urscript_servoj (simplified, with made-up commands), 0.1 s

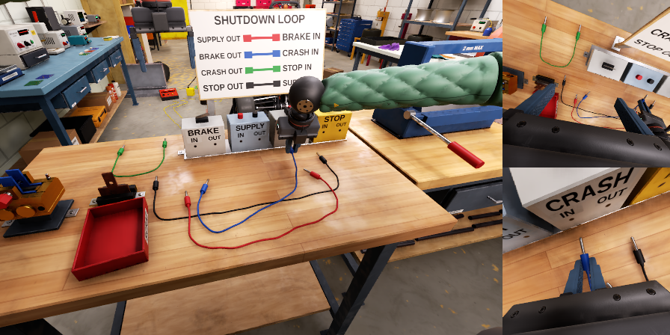R joints 121 63 -122 122 -101 72 -108, 712 -348 52, 34 -7 -94, -21 -98 0, 13. L joints 115 20 -94 81 -68 98 -118, 818 -27 301, 0 0 -100, 0 -100 0, 110. Torso joints 585. Camera 146 -31 440, 77 -25 -59, -31 -95 0
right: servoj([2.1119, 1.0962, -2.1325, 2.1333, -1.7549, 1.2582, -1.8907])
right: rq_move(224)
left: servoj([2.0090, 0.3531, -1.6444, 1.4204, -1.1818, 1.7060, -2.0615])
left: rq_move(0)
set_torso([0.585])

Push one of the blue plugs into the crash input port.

right: servoj([2.1241, 1.0928, -2.1412, 2.0968, -1.7216, 1.2196, -2.0231])
right: rq_move(255)
